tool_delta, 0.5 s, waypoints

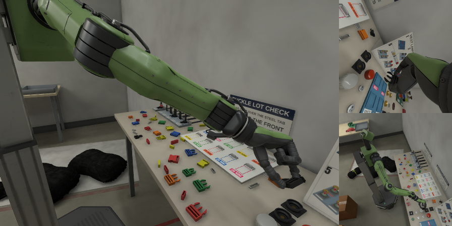R 283 265 321, 35 74 -58, 92 -15 36, 18, tips 16 23 124, 16 68 125, 7 45 63, -10 43 55. Base. Camera 439, 0 32 95, 100 -1 0

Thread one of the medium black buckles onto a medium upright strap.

R549468472491505450485t502524493i503477492m500500500r500500500
